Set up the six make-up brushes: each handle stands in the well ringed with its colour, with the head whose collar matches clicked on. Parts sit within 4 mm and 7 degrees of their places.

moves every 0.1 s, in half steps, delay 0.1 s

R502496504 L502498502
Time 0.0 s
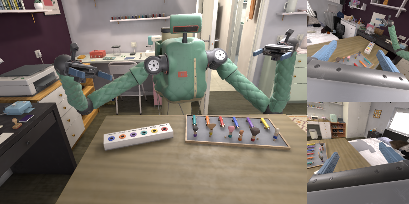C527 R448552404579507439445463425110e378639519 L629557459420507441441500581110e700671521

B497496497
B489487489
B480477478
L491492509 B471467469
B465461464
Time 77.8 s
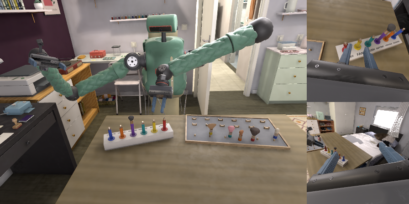C527 R382552449566507425432463437110e334639576 L505610434478564426404500528033e637531490

L609510510e595524544
L611512510e599528549
L611512510e594530555
L611512510e591532558
L606510509e586534562
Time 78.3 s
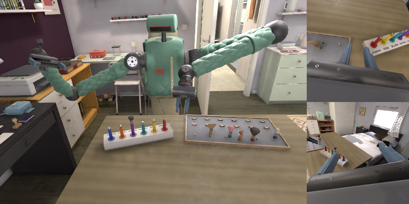C527 R382552449566507425432463437110e335639576 L534613437479564426404500528033e665538506

L604510510500498500500e583536565
L600512509e577536567
L587510507e564530561
L573508505
L549504503
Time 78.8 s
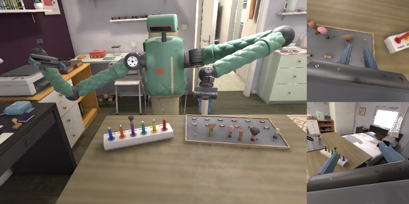C527 R382552450566507425432463437110e335639576 L560617438479564426404500527033e686547524

L532504502e523530518
L518502503
hold
hold
hold
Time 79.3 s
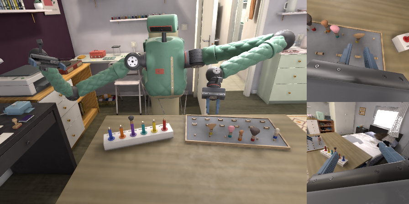C527 R382552449566507425432463437110e335639576 L566618439479564426404500527033e690551528

L498510494
L497522484
L493534473
L491540467e475512458
L491542467e474510458
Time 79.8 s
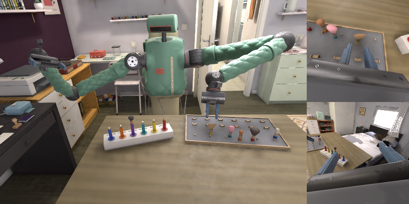C527 R382552449566507425432463437110e335639576 L564625433479564426404500527033e686554522

L492534469
L492530469
L494522470
L494516477
L497512484
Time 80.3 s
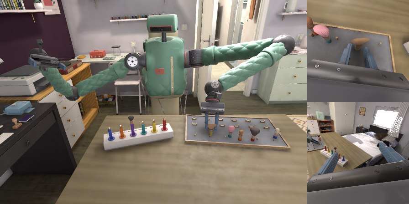C527 R382552449566507425432463437110e335639576 L562633425479564426404500527033e682557515

hold
hold
L501496502500500500467
hold
hold
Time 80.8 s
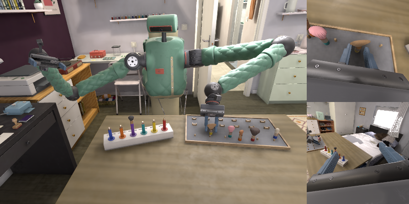C527 R382552449566507425432463437110e335639576 L561634424479564426404500527015e681558514

L503498501
hold
hold
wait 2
L503482501e492486496
L498464501e491474499
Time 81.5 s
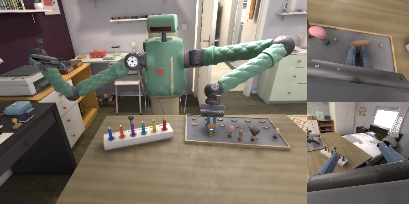C527 R382552449566507425432463437110e335639576 L561632423479564426404500527013e681556514

L482442502e480464492
L463430504500498500500e468460481
L437432502500496500500e447454461
L418444502500496500500e429456444
L406454502500496500500e418458437
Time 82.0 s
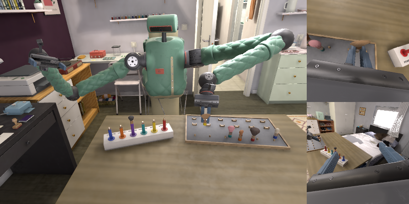C527 R382552450566507425432463437110e335639576 L548618423481564426403500525013e671545508

L402460503e412462437
L402466503500498500500e408468438
L400468504498498501500e405470441
L398472504499496503500e399474443
L400474504e396478448
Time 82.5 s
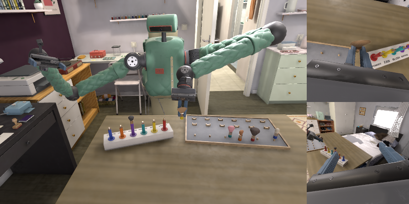C527 R382552449566507425432463437110e335639576 L521609424483564425402500522013e647535494

L402478503500498500500e398480452
L406482504500498500500e401488455
L422490505500498500500e414494463
L435498502e426502468
L461508502e448510475
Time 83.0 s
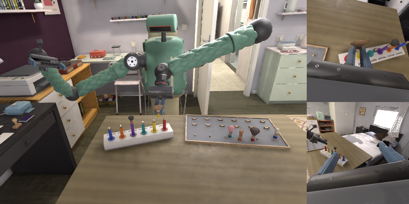C527 R382552449566507425432463437110e335639576 L497606424485564425402500520013e624530484

L480512502
L494508502
hold
L501496502500498500500
hold
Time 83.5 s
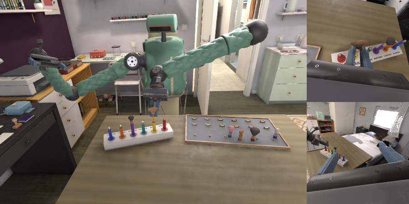C527 R382552450566507425432463437110e334639577 L494608424485564425402500520013e621531482

hold
hold
hold
L505496503
L505496503
hold
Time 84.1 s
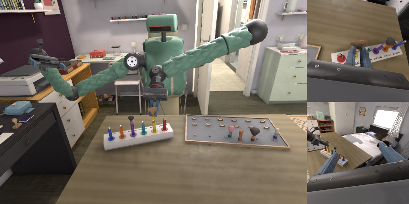C527 R382552449566507425432463437110e334639576 L494608424485564425402500519013e621531482

hold
L503506501
L503514501
L503518501
L503518503
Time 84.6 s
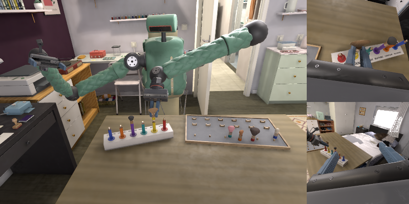C527 R382552449566507425432463437110e335639576 L494611424485564425402500519013e621533481

L503520503502500499500
L503522501504500499500e488514489
L504526501506500498500e486512490
L504526499508500497500
hold
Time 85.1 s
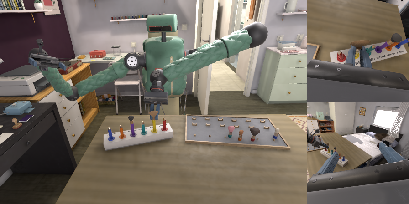C527 R382552450566507425432463437110e335639576 L494613424485564425402500520013e621534481

hold
L504516501506500498500
L503508501504500499500
L503502501502500499500
L501498502502500499510
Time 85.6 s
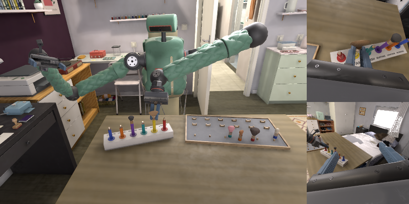C527 R382552449566507425432463437110e335639576 L494613424485564425402500520013e621535481

L501498502500500500504
L501498504500500500514
hold
L503494503
hold
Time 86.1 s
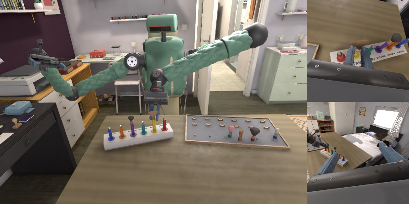C527 R382552449566507425432463437110e335639576 L494613424485565425402500520027e621535481

L502496506
L504492518e492496501
L509484535500498500500e497488505
L520470554e511482513
L535464562500496500500e523478520
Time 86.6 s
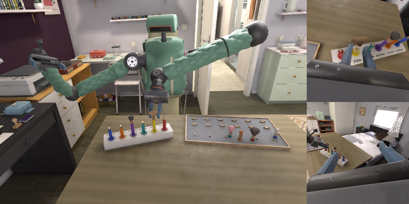C527 R382552449566507425432463437110e334639576 L496611429485565425402500519027e623531483

L569478543500492500500e551490525
L598496516500492500506e575508530
L614508500500492500500e589520534
L615510498500492500500e590524538
L615512498500492500500e590526542
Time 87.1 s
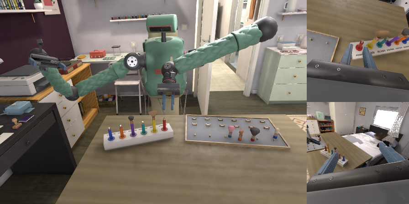C527 R382552449566507425432463437110e334639576 L518609436490564424401500513033e645532494

L611512497498492501500e586528543
L611512497500492500500e585530548
L613514496500492500500e585534552
L612514495500492500500e581536555
L610512495497492499500e576536557
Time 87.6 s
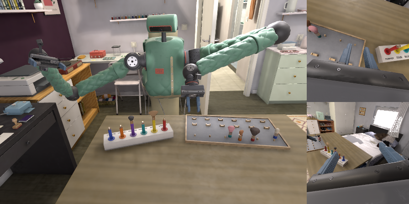C527 R382552450566507425432463437110e335639576 L548613435495564423400499506033e670540509

L610512495497492499500e573536560
L606512495500494500500e567538562
L591512495500494500500e556534553
L577512496500494500500e541532541
L552506498500496500500e526520527
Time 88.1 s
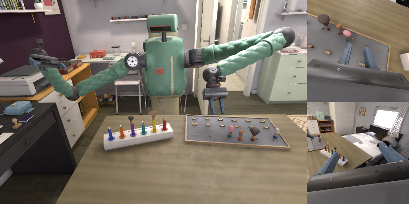C527 R382552450566507425432463437110e335639576 L575617433500563423400500500033e688549526

L535504499
L517500501
hold
L503498501
hold
hold
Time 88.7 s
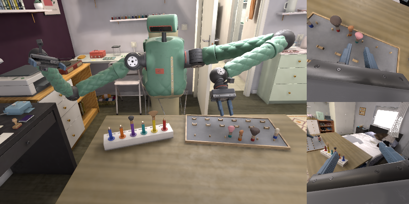C527 R382552449566507425432463437110e335639576 L582618432501563423400500499033e691551530

hold
L501498502
L499498503
hold
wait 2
L502508493
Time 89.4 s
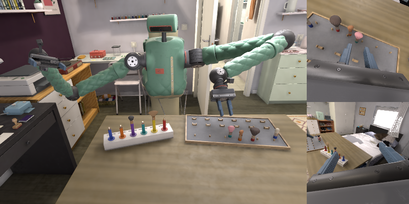C527 R382552449566507425432463437110e335639576 L581618432501563423400500499033e690551529

L503522482
L503536472
L502542468e491540467
L501540466e491542467
L504536467
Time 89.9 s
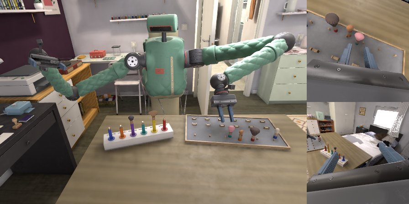C527 R382552449566507425432463437110e335639576 L581627426501564423400500499033e689558524

L502528468
L501522470
L503516476
L503510484
L502504493
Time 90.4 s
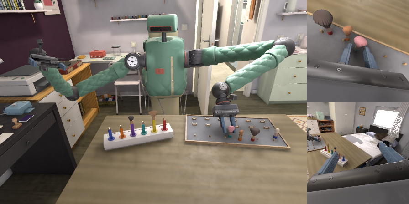C527 R382552449566507425432463437110e335639576 L582634417501564423400500499033e687562519

hold
L501498502
L503498501500500500467
hold
hold
L501496502
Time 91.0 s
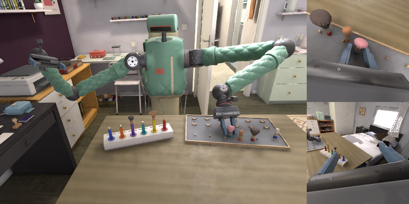C527 R382552449566507425432463437110e335639576 L582634417501564423400500499016e686562519

hold
hold
hold
hold
L503482501e494488496
L499462503498498501500e493476498
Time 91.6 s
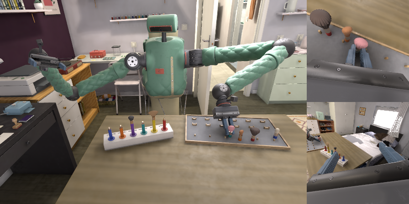C527 R382552449566507425432463437110e335639576 L582633416501563423400500499014e686561519

L487438504
L470426504500496500500
L444428504502494499500e453454459
L423438504500492500500e432446442
L407448506500492500500e420452432
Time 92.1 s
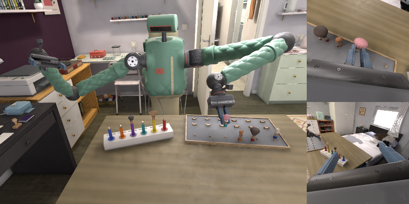C527 R382552450566507425432463437110e335639577 L570616417504563423400500494014e678549513

L403460507500494500500e413462430
L403462507500494500500e410462433
L401462507500494500500e405462435
L401462505500494500500e404466439
L399464506498494501500e396468442
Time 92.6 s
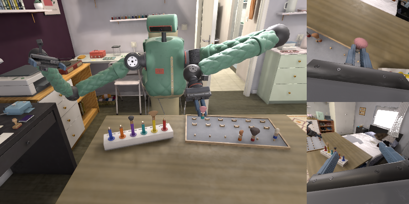C527 R382552449566507425432463437110e335639576 L540605418510564423401500488014e654538497

L403464507498492501500e398472447
L401464507500494500500e396474452
L403464507501494502500e396476459
L401464507501494502500e393478462
L403462507500494500500e391482464
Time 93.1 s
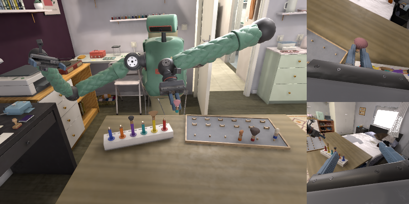C527 R382552449566507425432463437110e334639576 L512596420514564424402500481014e627529486

L403464507500494500500e391484469
L401472507498494501500e387490472
L401484507498494501500e386498473
L411516506498494501500e393516470
L432548506500494500500e405532468
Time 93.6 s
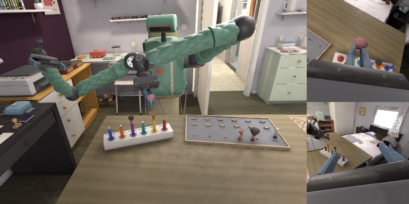C527 R382552450566507425432463437110e334639576 L486595421519563425403500475014e600526479

L461562502500496500500e436540471
L482560502501496502500e456538477
L497546503e473534482
L501528504
L501512504
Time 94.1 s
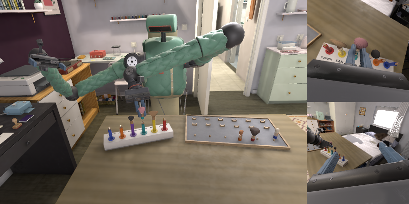C527 R382552449566507425432463437110e334638576 L482608421521564426404500473014e591533475

hold
hold
hold
L503506501
L503514501
L501518504
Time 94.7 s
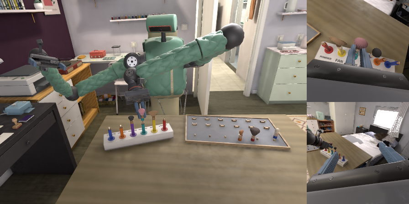C527 R382552450566507425432463437110e334639576 L482610421521564426404500473014e591535474

L501516504
L503516501502500499500
L506520498
L508526497506500500500
L506528498
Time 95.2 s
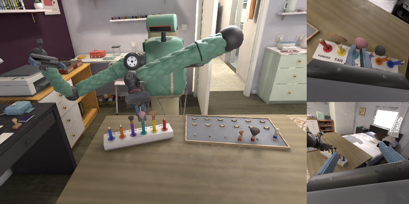C527 R382552450566507425432463437110e334639576 L482613421521563426404500473014e590537473

L506526498
L504522501506500500500
hold
hold
L504514501504500499500
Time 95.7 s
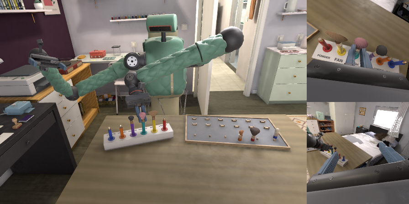C527 R382552450566507425432463437110e334639576 L482614421521564426404500473014e590537473

L503506501
L503502501502500499500
L503498501500500500510
L503498503500500500504
L503498503500500500513
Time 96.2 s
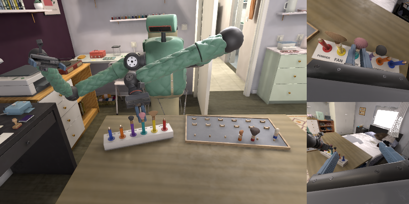C527 R382552449566507425432463437110e334638576 L482614421521564426404500473024e590537473

hold
L501494504
L497490518e485496501
L492482534
L487460551
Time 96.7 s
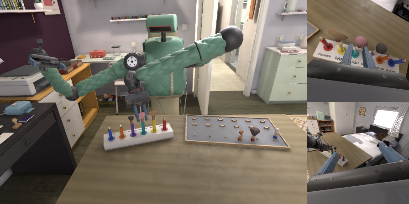C527 R382552449566507425432463437110e334639576 L481612424521564426404500473027e589535474

L492442558501502502500
L523438545500504500500
L562448528500506500506e561472520
L592470512500506500500e587484520
L608490502500506500500e599500520
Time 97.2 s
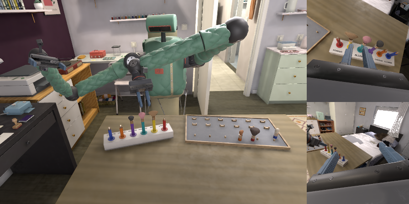C527 R382552450566507425432463437110e334638576 L491599434518564425403500477032e603526480

L609506498500504500500e601514519
L608508496498504501500e602518523
L608508496500504500500e602520527
L613510496500506500500e604522533
L610512495e602526536
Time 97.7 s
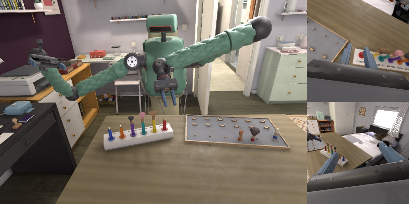C527 R382552450566507425432463437110e334639576 L520602433514563424402500482033e633529488

L612512494497504499500e602530540
L610512495497506499500e602532546
L610514495500506500500e600534553
L610514495500504500500e597538556
L608514494500504500500e593542560
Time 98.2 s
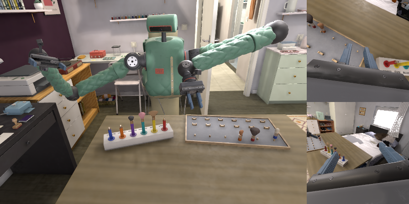C527 R382552450566507425432463437110e335639576 L551606431510563423401500487033e663538504

L607516492500506500500e588544563
L607518492500506500500e583546567
L605520493498504501500e578548569
L599522493498504501500e568548566
L585524491499504498500e554544554
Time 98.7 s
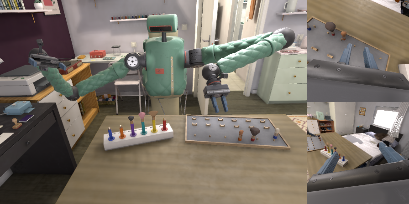C527 R382552450566507425432463437110e335639576 L581613428506562422400500492033e687550524

L566524489e540534537
L543524490500502500500e521526518
L523518492e508516504
L510510499e501508497
L504502501
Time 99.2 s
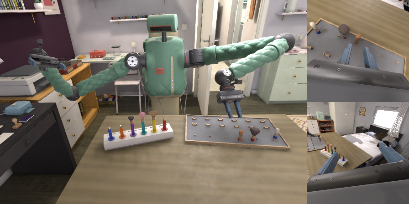C527 R382552449566507425432463437110e335639576 L589618426505562422400500493033e693556531

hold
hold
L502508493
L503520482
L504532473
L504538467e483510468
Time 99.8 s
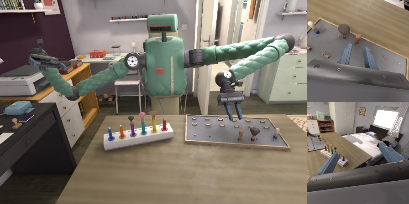C527 R382552449566507425432463437110e335639576 L590621423505562422400500493033e692558528

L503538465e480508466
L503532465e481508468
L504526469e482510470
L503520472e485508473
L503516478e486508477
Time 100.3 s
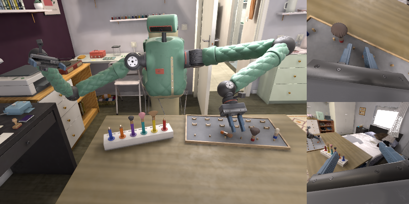C527 R382552449566507425432463437110e335639576 L590630413505562422400500493033e688560522

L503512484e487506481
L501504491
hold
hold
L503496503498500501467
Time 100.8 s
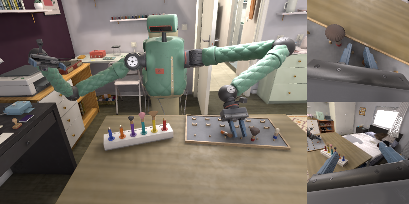C527 R382552449566507425432463437110e335639576 L590633410505562422400500493033e687561521

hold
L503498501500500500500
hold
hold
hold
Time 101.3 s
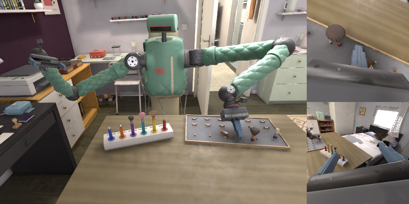C527 R382552449566507425432463437110e335639576 L590633410505562422400500493000e687561521

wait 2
L501496504505498503533
L501494504510494505500
L501490504518490509500
L502488506525488511500
L501486508530486513500e480474484
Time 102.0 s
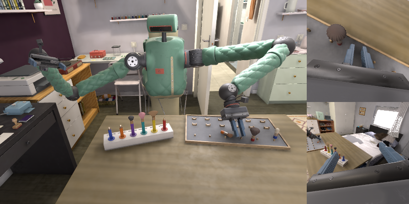C527 R382552449566507425432463437110e335639576 L590632411506571430401496487033e686558520

L499488511532484515500e480472484
L497488511530484515500
L493488511530484515500
L489488512532484515500
L488492515532484513500
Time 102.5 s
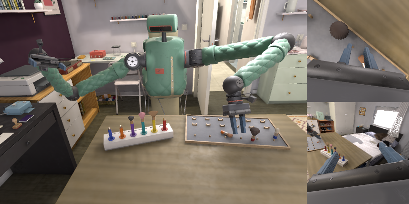C527 R382552449566507425432463437110e335639576 L589629413504588452405489471033e682553517

L487494517532484513500
L485496518532484515500
L484498516530484515500e476500472
L484498516530484515500e476500472
L482496516532484515500
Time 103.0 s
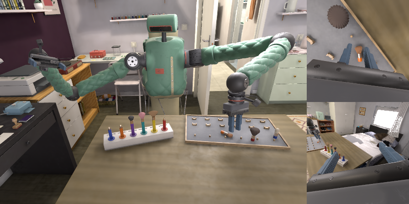C527 R382552449566507425432463437110e335639576 L584629417496598483413488452033e678552512

L482498516532484513500
L484500516530484513500
L484498516530484515500
L482498516530484515500
L482498515530484515500
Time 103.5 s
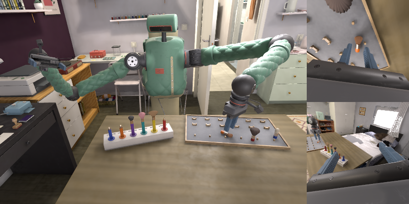C527 R382552449566507425432463437110e335639577 L579628421484598508422493438033e674555507

L485496511525488511500
L489498512522490510500
L494498508515492508500
L497498505508494506500
L499498504
